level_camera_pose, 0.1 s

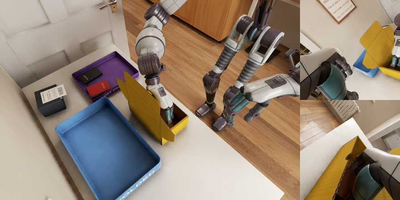R 8 810 491, -24 94 -23, 63 -3 -78, 84, tips 21 3 154, 30 107 155, 6 108 154. L 253 533 316, -27 94 -21, 93 31 18, 50, tips 22 -23 153, 30 -93 154, 6 -93 154. Base. Camera 834, -3 81 59, 100 4 0
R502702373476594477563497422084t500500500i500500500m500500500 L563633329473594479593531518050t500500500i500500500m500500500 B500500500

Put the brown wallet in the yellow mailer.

R502703373475594477563498422069t501515501i500489500m500495500 L563633329473594479593531518051i500501500
